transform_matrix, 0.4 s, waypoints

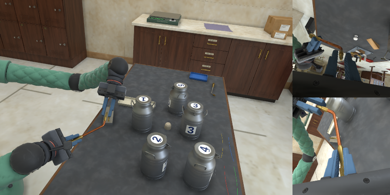R 913 118 978, -2 92 -39, 72 -26 -65, 11. L 958 250 1034, 21 -72 -66, 92 38 -12, 16. Base. Camera 1388 -311 1563, -35 77 -54, 89 46 7
right matrix: 0.698 0.716 -0.018 0.913 0.290 -0.260 0.921 0.118 0.655 -0.648 -0.389 0.978; gripper: 0.011
left matrix: -0.337 0.918 0.210 0.958 0.580 0.379 -0.721 0.250 -0.741 -0.121 -0.660 1.034; gripper: 0.016
base: 0.000 0.000 0.000

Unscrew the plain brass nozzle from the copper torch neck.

right matrix: 0.698 0.716 -0.018 0.913 0.289 -0.259 0.922 0.117 0.655 -0.648 -0.388 0.978; gripper: 0.000
left matrix: 0.431 0.877 0.213 0.958 0.673 -0.155 -0.723 0.250 -0.601 0.454 -0.657 1.034
